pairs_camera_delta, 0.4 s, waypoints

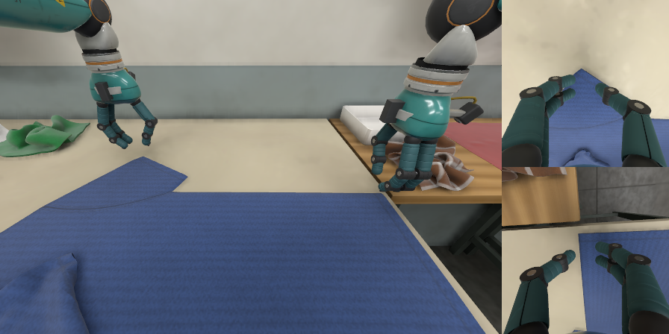R 238 14 361, -1 81 59, 0 59 -81, 29, tips 0 -24 146, 12 23 147, -12 23 147. L -266 -64 467, 1 81 59, 100 -1 0, 29, tips 0 24 146, 12 -23 147, -12 -23 147. Base. Head 0 35. Camera 1059, 0 -81 -58

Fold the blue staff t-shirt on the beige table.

R: position x=+0 y=+32 z=+23 rotation rx=-3.8 ry=-0.3 rz=-0.1 grip=+1 thumb thumb_x=+0 thumb_y=+0 thumb_z=+0 index index_x=+0 index_y=+0 index_z=+0 middle middle_x=+0 middle_y=+0 middle_z=+0 | L: position x=-6 y=+37 z=+16 rotation rx=-0.1 ry=-0.1 rz=+0.0 grip=+1 thumb thumb_x=+0 thumb_y=+1 thumb_z=+0 index index_x=+0 index_y=-1 index_z=+0 middle middle_x=+0 middle_y=+0 middle_z=+0 | base forward=+0 left=+0 turn_left=+0.0
